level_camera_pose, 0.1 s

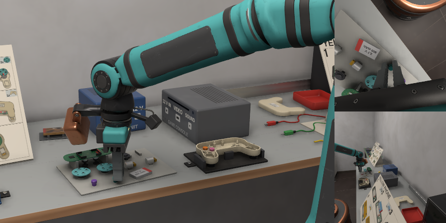R -106 516 1098, 0 100 0, -5 0 -100, 12. Camera 542, 0 32 95, 100 -1 0
R473629524500600500495500400012

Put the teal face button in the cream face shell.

R473628525500600500495500400010
